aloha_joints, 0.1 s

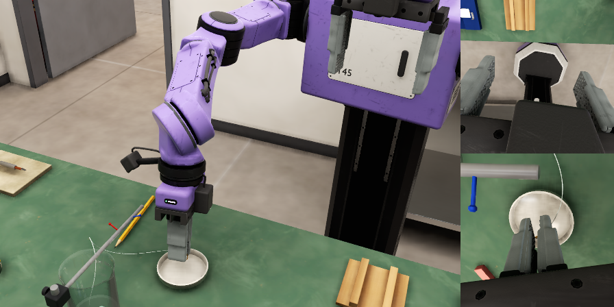R joints 96 6 78 37 -53 -91 -52, 705 -93 43, 19 7 -98, -92 -33 -21, 9. L joints 138 -6 19 30 45 -140 69, 579 126 355, 0 0 -100, 0 -100 0, 94. Torso joints 667. Camera 1142 271 588, -71 -45 -54, -54 84 2
[2.415, -0.109, 0.336, 0.518, 0.785, -2.436, 1.210, 1.00, 1.668, 0.112, 1.362, 0.654, -0.930, -1.580, -0.913, 0.10, 0.667]

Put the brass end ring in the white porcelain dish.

[2.415, -0.109, 0.336, 0.519, 0.785, -2.436, 1.211, 1.00, 1.664, 0.113, 1.361, 0.649, -0.933, -1.574, -0.919, 0.08, 0.667]
